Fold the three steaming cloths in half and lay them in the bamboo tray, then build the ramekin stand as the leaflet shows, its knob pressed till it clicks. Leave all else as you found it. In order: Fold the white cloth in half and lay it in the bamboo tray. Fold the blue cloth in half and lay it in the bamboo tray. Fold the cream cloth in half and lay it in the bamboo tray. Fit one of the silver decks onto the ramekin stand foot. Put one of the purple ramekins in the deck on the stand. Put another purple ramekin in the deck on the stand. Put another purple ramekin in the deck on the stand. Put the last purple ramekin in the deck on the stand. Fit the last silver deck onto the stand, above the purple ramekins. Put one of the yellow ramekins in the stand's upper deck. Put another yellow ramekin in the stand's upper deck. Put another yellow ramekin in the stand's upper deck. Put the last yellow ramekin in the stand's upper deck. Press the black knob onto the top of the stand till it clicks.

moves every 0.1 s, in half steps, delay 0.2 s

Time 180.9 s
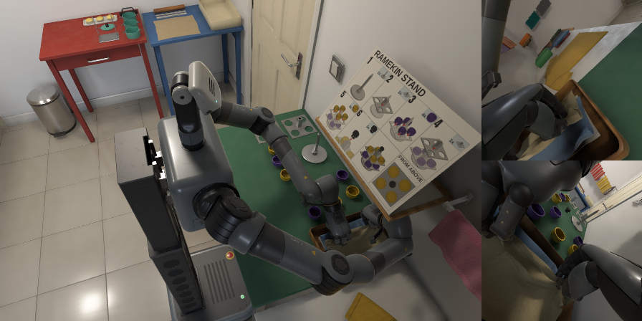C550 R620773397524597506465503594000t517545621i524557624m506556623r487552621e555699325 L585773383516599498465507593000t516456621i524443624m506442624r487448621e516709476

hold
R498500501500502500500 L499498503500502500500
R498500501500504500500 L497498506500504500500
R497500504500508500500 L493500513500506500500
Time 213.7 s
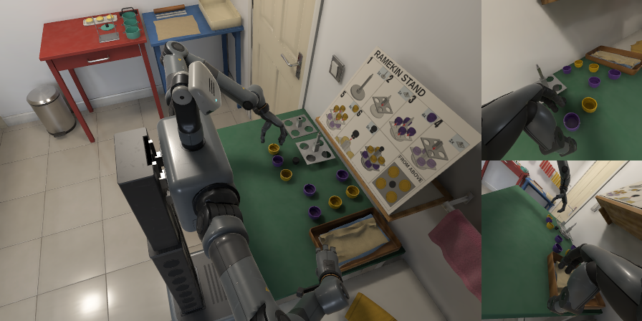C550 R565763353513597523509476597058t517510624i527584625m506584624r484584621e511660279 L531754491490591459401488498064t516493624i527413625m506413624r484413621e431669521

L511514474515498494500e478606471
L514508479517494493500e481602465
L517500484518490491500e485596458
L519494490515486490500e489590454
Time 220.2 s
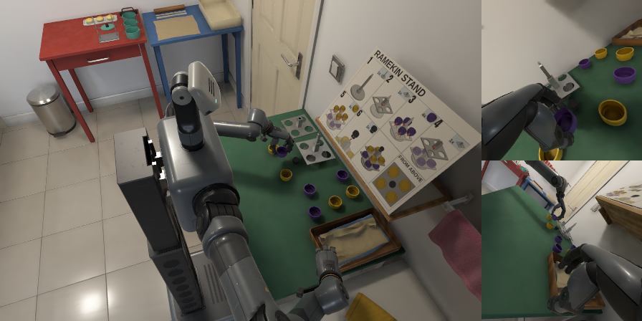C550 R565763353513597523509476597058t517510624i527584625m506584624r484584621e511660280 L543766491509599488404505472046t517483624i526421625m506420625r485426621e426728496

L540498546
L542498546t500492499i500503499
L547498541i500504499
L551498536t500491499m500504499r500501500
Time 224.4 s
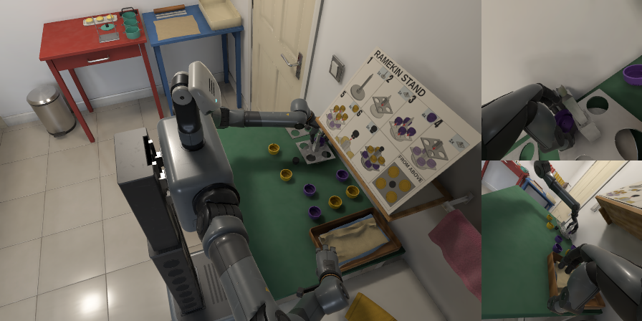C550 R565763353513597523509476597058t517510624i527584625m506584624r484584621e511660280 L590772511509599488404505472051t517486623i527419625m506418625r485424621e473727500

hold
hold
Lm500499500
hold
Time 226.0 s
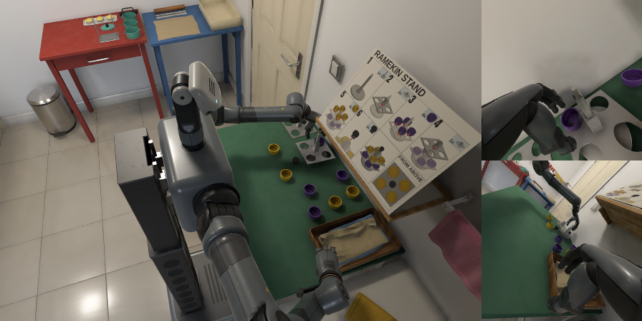C550 R565763353513597523509476597058t517510624i527584625m506584624r484584621e511660280 L583764513509599488404505472060t517492623i527415625m506415625r484415621e466726504

L441500475508498502500t500501500i500499500m500499500
L442502472508500502500
L442500472508500502500
L447500469509500504500
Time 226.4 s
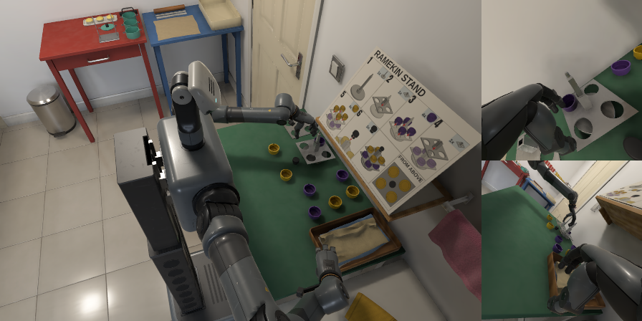C550 R565763353513597523509476597058t517510624i527584625m506584624r484584621e511660279 L570763511508599493404506471061t517492623i527415625m506415625r484414621e453726505

L454502465509498504500r500499500
L469502458507498505500
L481504451507498505500t500501500i500499500m500499500
L494504446509498504500
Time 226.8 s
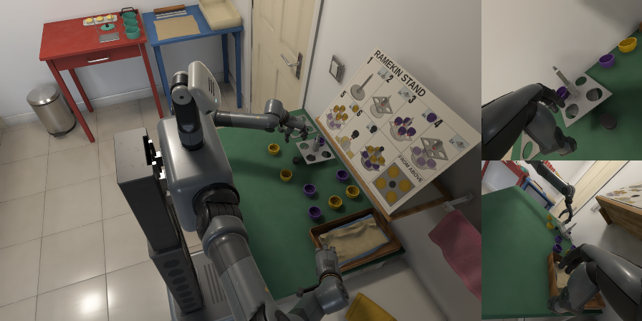C550 R564763353513597523509476597058t517510624i527584625m506584624r484584621e511660279 L558763504506600500404506471062t517492623i527414625m506414625r484414621e442727503

L505504441508496502500
L512504437508496502500
L514504436509496504500r500499500
L516504437509496504500
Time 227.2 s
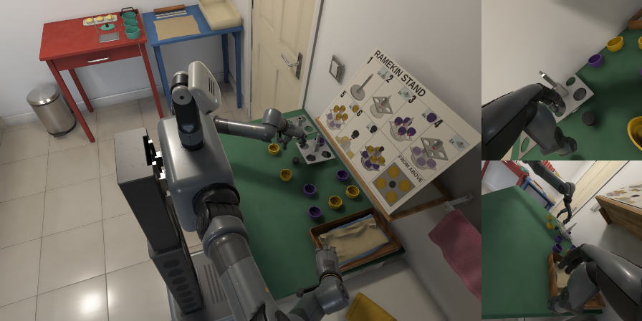C550 R565763353513597523509476597058t517510624i527584625m506584624r484584621e511660279 L556764493503600507405505469063t517493623i527414625m506413625r484414621e443730499

L516504437509496504500t500501500i500499500m500499500
L514504436508496502500
L514504436508496502500
L514506436509498504500e546514476
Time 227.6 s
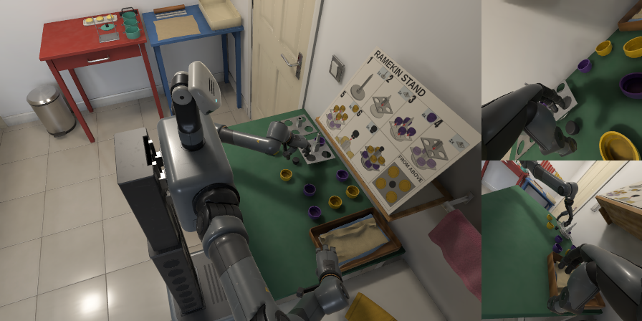C550 R565763353513597523509476597058t517510624i527584625m506584624r484584621e511660279 L559765479500599513406505466064t517493623i527413625m506413625r484413621e452735494

L516506437508498502500e548510475
L519508438508498502500
L520510440506498503500t500501500r500499500
L521514441504498503500
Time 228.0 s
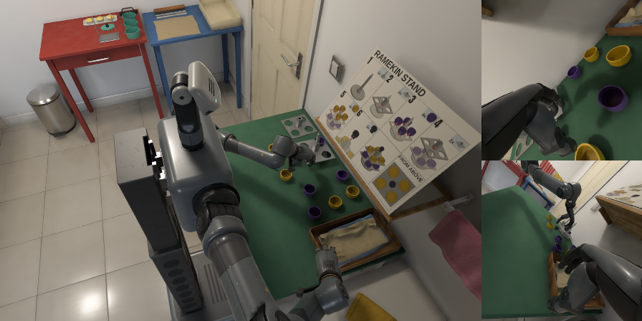C550 R565763353513597523509476597058t517510624i527584625m506584624r484584621e511660279 L562766466498598520407505464065t517494623i527413625m506412625r484413621e461739488

L524514442503500501500
L523514445504500500500
L520514449505500502500
L516510462
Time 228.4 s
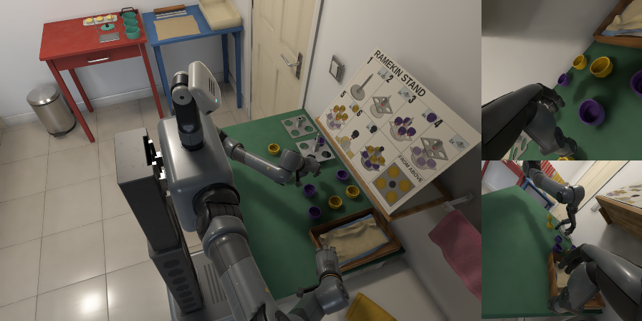C550 R565763353513597523509476597058t517510624i527584625m506584624r484584621e511660279 L567769453496597524407505463065t516494623i527413625m506412625r484412621e470741480

L510506476
L503504489
hold
hold
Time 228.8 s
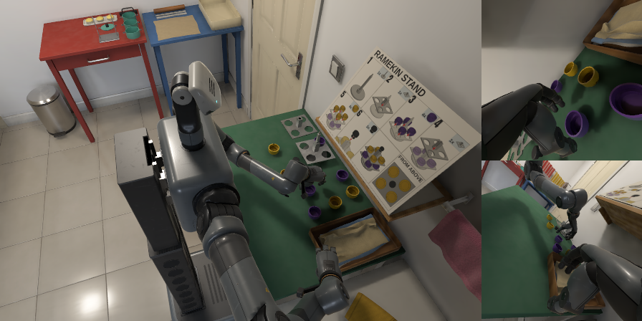C550 R565763353513597523509476597058t517510624i527584625m506584624r484584621e511660279 L570771444495596526407505463065t516494623i527413625m506412625r484412621e476741474

hold
L500502500
L500508500
L500516500
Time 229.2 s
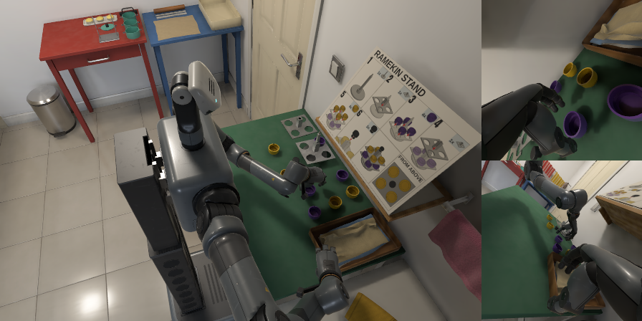C550 R565763353513597523509476597058t517510624i527584625m506584624r484584621e511660279 L571771444495596526407505463065t516494623i527413625m506412625r484412621e476741473

L499520498e500498504
L499522498
L500522500
L500518500
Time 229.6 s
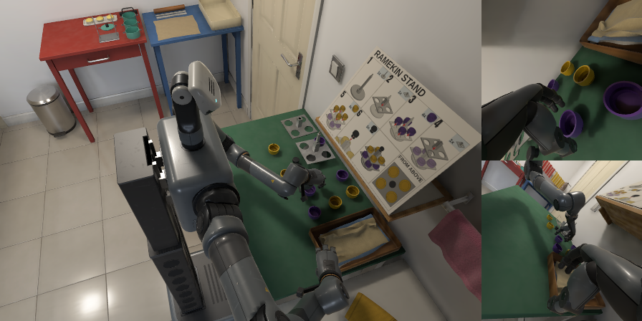C550 R565763353513597523509476597058t517510624i527584625m506584624r484584621e511660279 L571774443495596526407505463065t516494623i527413625m506412625r484412621e476741474

L500510500
hold
hold
Lt500497500i500502500m500503500r500502500
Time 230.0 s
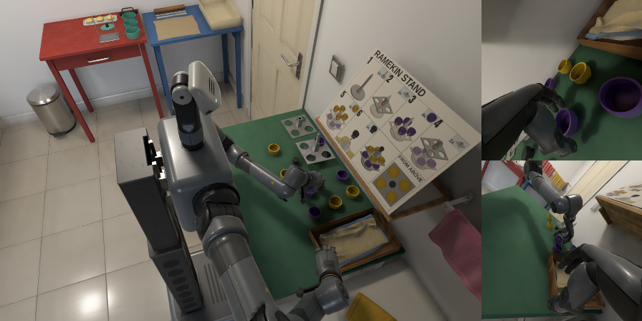C550 R565763353513597523509476597058t517510624i527584625m506584624r484584621e511660279 L571778443495596526407505463065t516494623i527413625m506412625r484412621e476741474

Li500501500m500501500r500504500
Lt501493500i500503500m500502500
Lt500499500i500499500
Lt500495500i500503500m500502500
Lt500501500i500502500
Lt500496500r500503500
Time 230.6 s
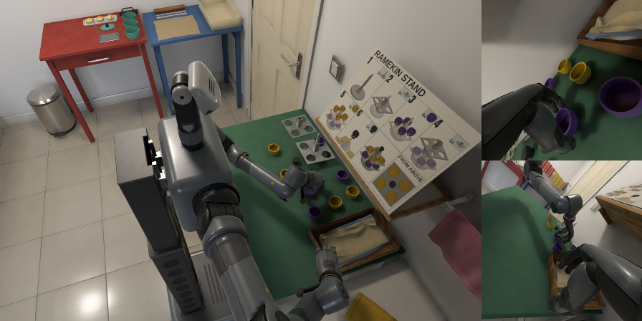C550 R565763353513597523509476597058t517510624i527584625m506584624r484584621e511660279 L571778444495597526407505463057t517489624i527415625m506415625r484416621e476741474

Lt500499500i500501500m500502500r500502500
Lt500498500i500501500m500501500r500503500
Lt500494500i500504500m500503500
Lt500498500i500504500m500504500r500503500
Lt500497500i500502500m500502500
Lt500493499i500504499m500503499r500504500
Lt501488498i500506499m500504499
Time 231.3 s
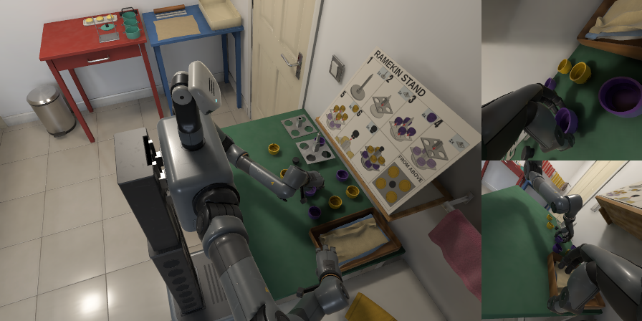C550 R565763353513597523509476597058t517510624i527584625m506584624r484584621e511660279 L571778444495596526407505463049t517484624i527419625m506419625r484419621e476741474

Lt501488498i500506499r500504500
Lt501488498i499507499m500505499r500504500
Lm500506499
hold
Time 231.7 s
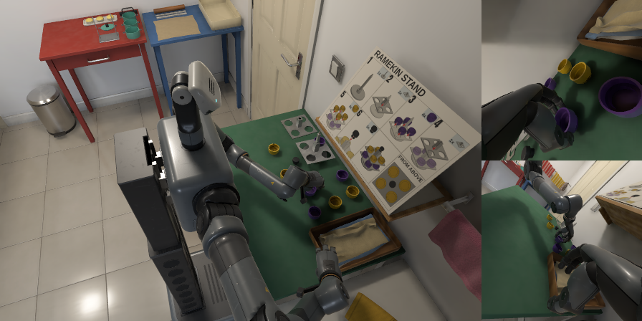C550 R565763353513597523509476597058t517510624i527584625m506584624r484584621e511660279 L571778444495597526407505463045t517482623i526421624m506420624r485423621e476741474

hold
L501494502
L501484502
L503470505t501490499i500506500m500505500
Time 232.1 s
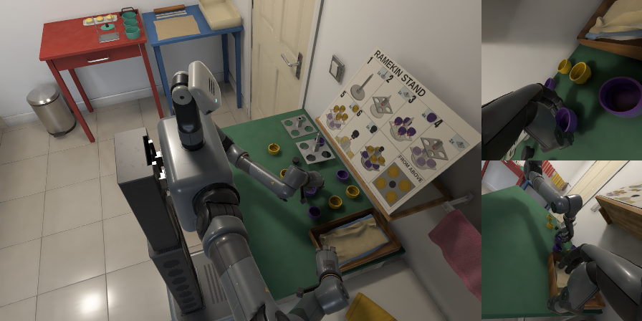C550 R565763353513597523509476597058t517510624i527584625m506584624r484584621e511660279 L571778444495596526407505463045t517482623i526421624m506420624r485426621e476741474

L506462508
L515468519t501491499
L523478531t501492499i500505500m500504499
L531488540t500493499i500504500m500503499
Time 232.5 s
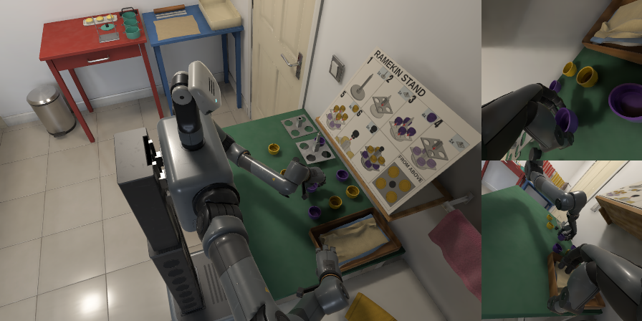C550 R565763353513597523509476597058t517510624i527584625m506584624r484584621e511660279 L572771445496597526407505463045t517482623i526421625m506421625r485426621e477741474

L532492544t500494499i500503499
L532494544t500495499
L532496544i500503500
L534494543t501493499
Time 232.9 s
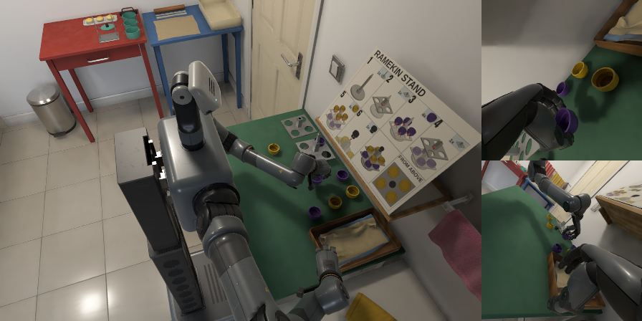C550 R565763353513597523509476597058t517510624i527584625m506584624r484584621e511660279 L578769454495596526407505463045t517483623i526421624m506421625r485426621e480739477

L534496543t501490499i500505500e519484519
L532494544m500504499
L532494544t501490499i500506499r500501500
L531496545
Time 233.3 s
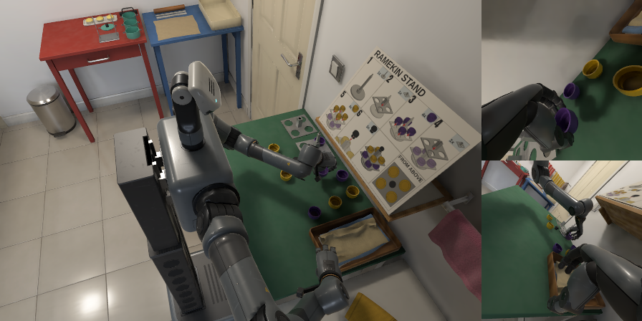C550 R565763353513597523509476597058t517510624i527584625m506584624r484584621e511660279 L586768463495596526407505463045t517482623i526421625m506420625r485426621e484736480

L527496547
L521496548t501492500i500504500
L516498551
L510500553t501492499
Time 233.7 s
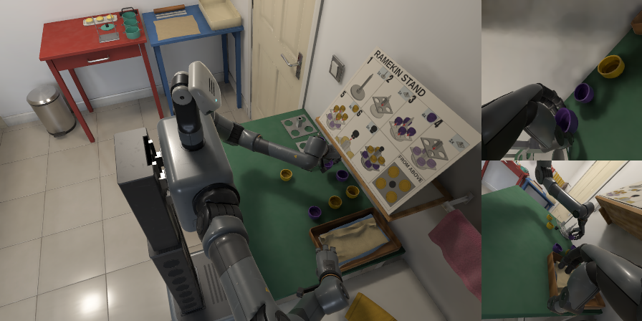C550 R565763353513597523509476597058t517510624i527584625m506584624r484584621e511660279 L592767473495596526407505463045t517483623i526422625m506421624r485427621e487733483

L508500554t500493499i500503500m500503500
L507502551t500495499
L505500547i500502500m500502500
L504500534t500496500
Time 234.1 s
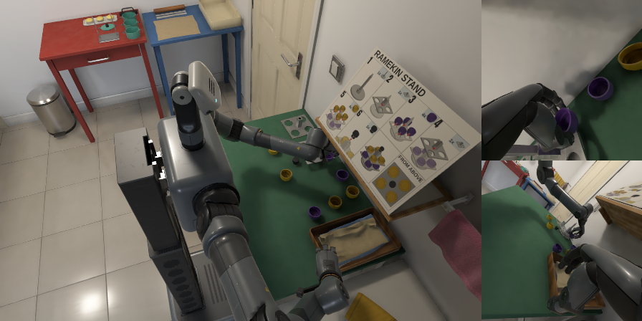C550 R565763353513597523509476597058t517510624i527584625m506584624r484584621e511660279 L594767484495597526407505464045t517483624i526421625m506420625r485427621e487731486

L502500521
L501500511t501495499
hold
hold
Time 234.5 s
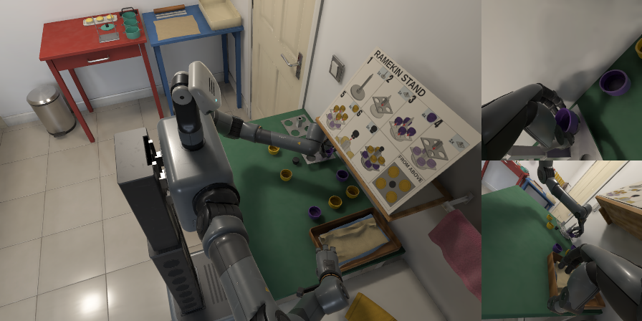C550 R565763353513597523509476597058t517510624i527584625m506584624r484584621e511660279 L595768491495597526407505464046t517483624i526421625m506420625r485427621e487730489

Li500503499m500503499
Lt500492499i500504499m500504499
L500500500t500491499i500505499
L501502502t500490499
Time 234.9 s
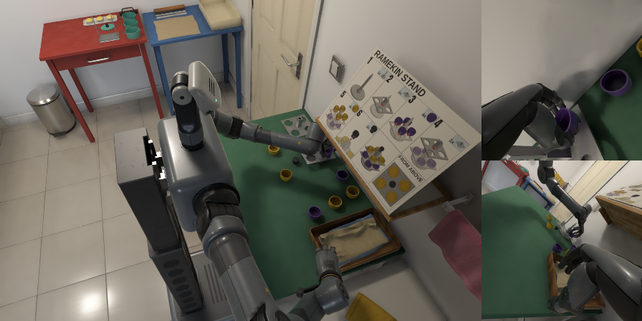C550 R565763353513597523509476597058t517510624i527584625m506584624r484584621e511660279 L595768491495596526407505464046t517483623i526421625m506421625r485427621e487730489

L501506502i500505500
L501508502t501490499
L500510500t501491499
L500510500t501492499i500504499
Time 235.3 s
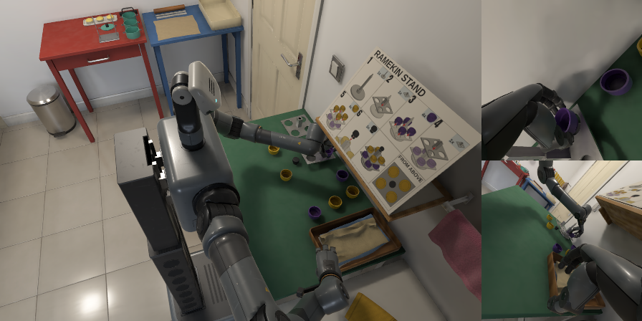C550 R565763353513597523509476597058t517510624i527584625m506584624r484584621e511660279 L596769491495596526407505464045t517483623i526422625m506421625r485427621e487730489

L500510500t501493499
L500510500t501494500i500503500m500503500
L500508500
hold
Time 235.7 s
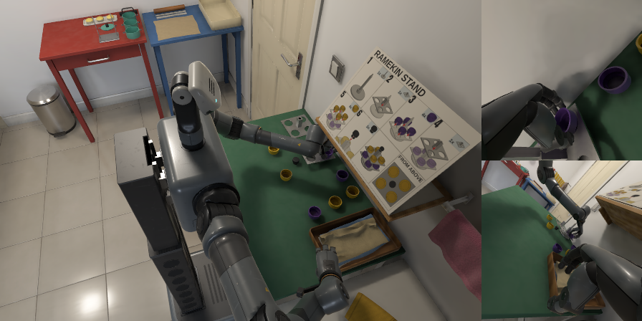C550 R565763353513597523509476597058t517510624i527584625m506584624r484584621e511660279 L596771491495596526407505464045t517483623i526422624m506421625r485427621e487730488

Lt500493499
Lt500495499
Lt500496499i500502499
Lm500502499
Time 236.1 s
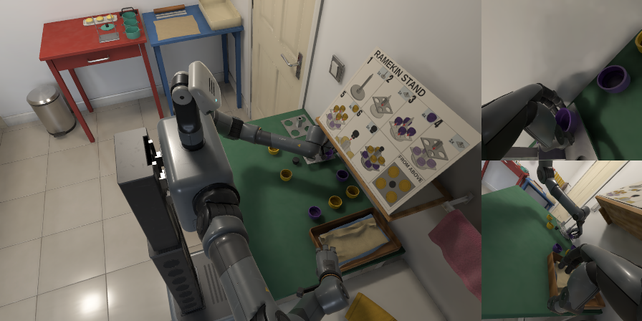C550 R565763353513597523509476597058t517510624i527584625m506584624r484584621e511660279 L596772491495596526407505464045t517483624i526421625m506420625r485427621e486730488

Lt500497500i500501500
Lt500499500i500500501m500501500
Lt500501500i500499500m500499500r500499500
Lt500502500i500498500m500498500r500498500
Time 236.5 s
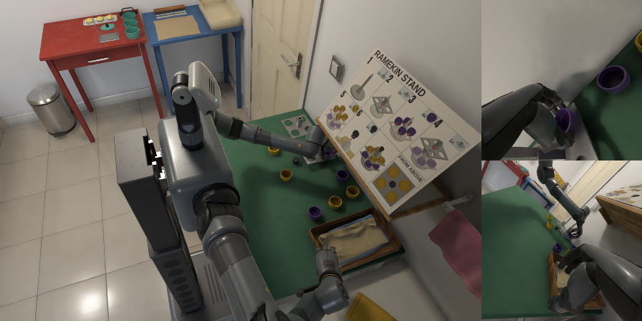C550 R565763353513597523509476597058t517510624i527584625m506584624r484584621e511660279 L596772491495596526407505464046t517484624i526421625m506421624r485427621e486730488

Lt500502500i500497500m500497500r500497500
Lt500503500i500497500m500497500r500496500
Lt500503500i500499500m500499500r499493500
Lr499493500
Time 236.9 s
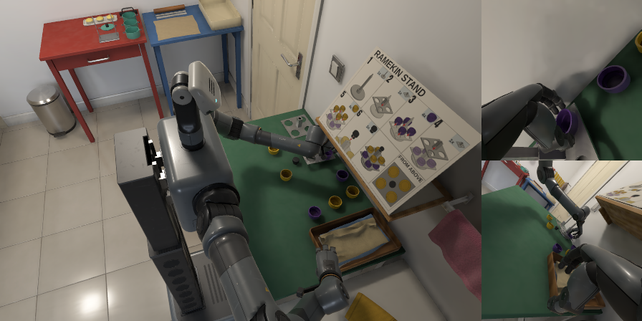C550 R565763353513597523509476597058t517510624i527584625m506584624r484584621e511660279 L596771491495596526407505464051t517486624i527419625m506418625r485425621e486730488

Lt500503500i500499500m500499500r499494500
Lt500504500i500497500m500497500r500495500
hold
hold
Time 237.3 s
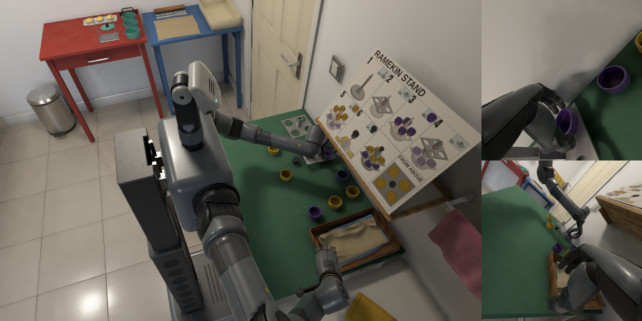C550 R565763353513597523509476597058t517510624i527584625m506584624r484584621e511660279 L596771491495596526407505464055t517489624i527417625m506417625r484417621e486730488

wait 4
L499494498
L498484496
L498476492e502494508
L499474480500502500500
